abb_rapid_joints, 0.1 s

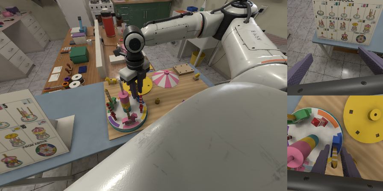R joints 105 52 -105 117 96 -82 53, 405 -212 115, 1 1 -100, 19 -98 0, 31. L joints 125 117 -53 137 117 -110 25, 234 420 351, 65 0 -76, 0 -100 0, 128. Torso joints 396. Base. Head -37 52. Camera 130 -46 498, 49 -38 -78, -61 -80 0
T_ROB_R: MoveAbsJ [105.0,51.6,-105.1,117.0,96.2,-82.3,53.1], vmax, fine, tool0;
T_ROB_R: g_MoveTo 31.3;
T_ROB_L: MoveAbsJ [124.8,117.0,-52.6,137.1,116.8,-109.5,25.5], vmax, fine, tool0;
T_ROB_L: g_MoveTo 128.0;
Set_torso [395.6];
Set_base [0.0,0.0,0.0];
Set_head [-37.3,51.6];

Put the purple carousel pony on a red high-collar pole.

T_ROB_R: MoveAbsJ [110.9,52.0,-101.3,116.5,103.1,-88.4,51.1], vmax, fine, tool0;
T_ROB_L: MoveAbsJ [124.7,116.8,-52.4,136.9,116.8,-109.7,25.6], vmax, fine, tool0;
Set_torso [394.7];
Set_head [-37.2,51.6];
